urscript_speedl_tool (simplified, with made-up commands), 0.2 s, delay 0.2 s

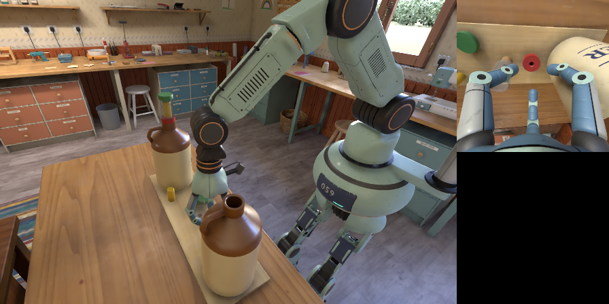R -28 470 402, 2 100 -9, 6 -9 -99, 54, tips 0 -35 147, 30 18 147, -30 18 147. Base. Camera 569, 2 55 83, 100 -4 0

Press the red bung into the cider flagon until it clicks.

speedl(in_tool([0.001, -0.005, 0.007, 0.01, 0.03, 0.01]), a=5)
rq_move(158)
set_thumb([0.000, 0.000, 0.000])
set_index([0.000, 0.000, 0.000])
set_middle([0.000, 0.000, 0.000])
set_base([0.000, 0.000, 0.00])
